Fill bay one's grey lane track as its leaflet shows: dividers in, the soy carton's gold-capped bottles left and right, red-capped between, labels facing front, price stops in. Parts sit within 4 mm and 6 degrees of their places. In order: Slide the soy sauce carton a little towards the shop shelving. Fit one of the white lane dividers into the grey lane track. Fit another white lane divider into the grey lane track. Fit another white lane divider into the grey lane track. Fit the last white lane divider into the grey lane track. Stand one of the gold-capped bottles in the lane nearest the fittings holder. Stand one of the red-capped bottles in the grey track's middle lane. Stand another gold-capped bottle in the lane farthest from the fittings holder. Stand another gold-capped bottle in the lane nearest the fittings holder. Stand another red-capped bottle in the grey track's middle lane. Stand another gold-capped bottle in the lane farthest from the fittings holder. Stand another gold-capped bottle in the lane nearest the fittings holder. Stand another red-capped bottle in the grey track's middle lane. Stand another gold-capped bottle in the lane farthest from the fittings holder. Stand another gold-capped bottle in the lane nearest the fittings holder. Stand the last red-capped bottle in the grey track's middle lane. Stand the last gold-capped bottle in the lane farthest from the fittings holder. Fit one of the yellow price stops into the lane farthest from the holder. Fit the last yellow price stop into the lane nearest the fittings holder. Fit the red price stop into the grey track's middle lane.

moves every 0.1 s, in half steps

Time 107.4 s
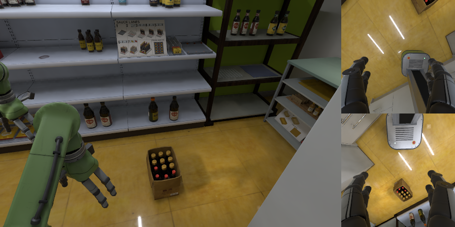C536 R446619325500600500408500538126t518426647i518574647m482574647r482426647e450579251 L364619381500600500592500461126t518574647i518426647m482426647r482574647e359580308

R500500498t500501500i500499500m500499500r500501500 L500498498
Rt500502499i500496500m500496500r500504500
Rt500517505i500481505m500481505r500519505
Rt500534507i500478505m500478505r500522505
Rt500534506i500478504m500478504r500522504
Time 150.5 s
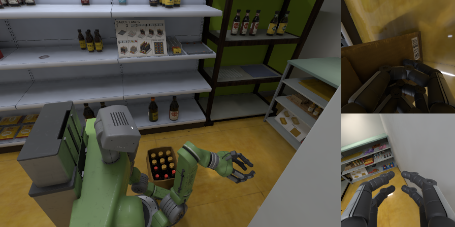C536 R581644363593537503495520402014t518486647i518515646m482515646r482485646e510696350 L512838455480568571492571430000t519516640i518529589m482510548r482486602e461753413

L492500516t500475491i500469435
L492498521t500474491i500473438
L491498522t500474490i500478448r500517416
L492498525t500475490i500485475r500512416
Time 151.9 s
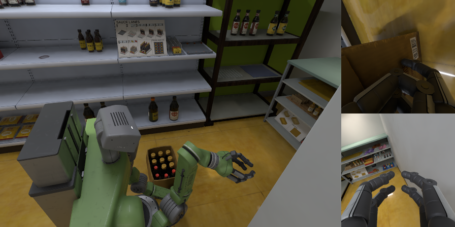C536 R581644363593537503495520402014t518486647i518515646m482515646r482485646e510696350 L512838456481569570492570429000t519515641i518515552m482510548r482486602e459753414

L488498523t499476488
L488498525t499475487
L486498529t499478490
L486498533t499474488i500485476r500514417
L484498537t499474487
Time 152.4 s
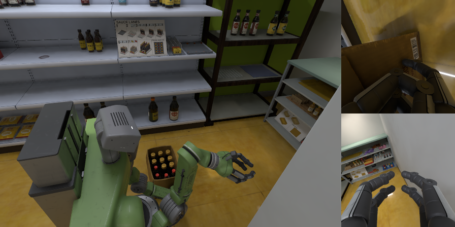C536 R581644363593537503495520402014t518486647i518515646m482515646r482485646e510696350 L512838458481569570492570429000t519515640i518515552m482510548r482486602e459753414

L482498536t498478490
L481498535t498476489
L481498535t498474487
L480498532t499476489r500515417
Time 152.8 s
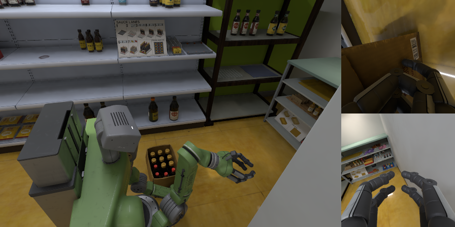C536 R581644363593537503495520402014t518486647i518515646m482515646r482485646e510696350 L512838460481569570493570429000t518515641i518515552m482510548r482486602e459753414

L480498532
L480498531
Lt499478489r500516416
L482498522
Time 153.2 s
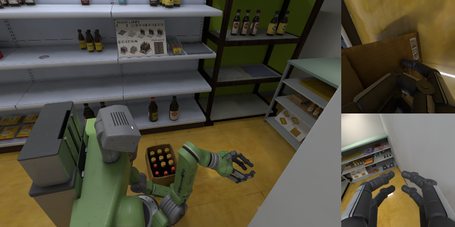C536 R581644363593537503495520402014t518486647i518515646m482515646r482485646e510696350 L511838462481569570492570429000t518514641i518515552m482510548r482486602e458753414

hold
Lt499478490
Lt499476489r500517416
Lt499477489
Lt498475488r500512416
L488496512t499475487
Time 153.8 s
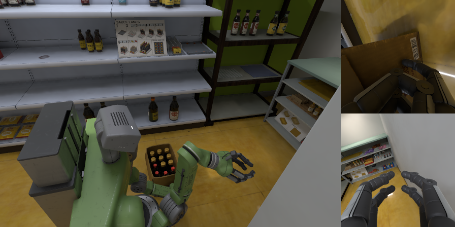C536 R581644363593537503495520402014t518486647i518515646m482515646r482485646e510696350 L511838463481568571492571430000t518515640i518515552m482510548r482486602e458753414

L491496500t499478490
L498492481
L509490460
L517490444t500491496
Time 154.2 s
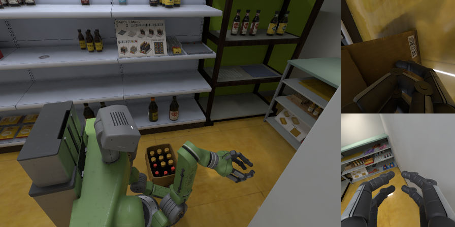C536 R581644363593537503495520402014t518486647i518515646m482515646r482485646e510696350 L510837460480567571492571430000t518502634i518513551m482510548r482486602e459753414

L522488437500500500500t500497498i500486477
L524474443495498497500t501498499i500487477
L527454451488496496500t501497498i500486477m500488475
L528428465483494494500t501496499i500488476
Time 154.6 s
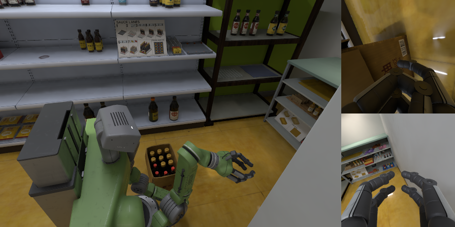C536 R581644363593537503495520402014t518486647i518515646m482515646r482485646e510696350 L516832446481570569493569428000t518505634i518513551m482510548r482486602e461752412

L532406480478492491500i500486477m500487475
L533392492474490489500t500495499i500488476
L533388496472490489500t500495498i500486477
L534388503470490488500i500487476
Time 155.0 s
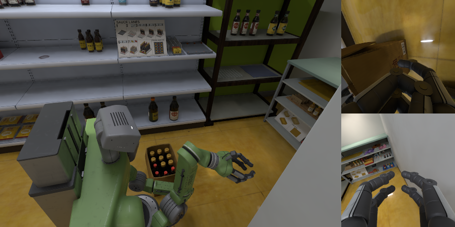C536 R581644363593537503495521402014t518486647i518515646m482515646r482485646e511696350 L522814443483581556501557418000t519506635i518513551m482511548r482486602e457747413

L535390515468488489500t500495498i500486477e521474508
L537394529466488488500i500487476e533474514
L540400542466488488500i500486477e541472520
L539408553467488486500i500487476
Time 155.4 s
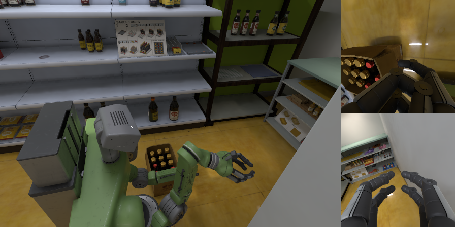C536 R581644363593537503495520402014t518486647i518515646m482515646r482485646e510696350 L531789448489595531514532406000t519506635i518513551m482511548r482486602e463742416

L538412559467488486500i500486477
L532420558469490487500i500487476
L528428552470492488500i500486477
L523446540478492491500i500487476
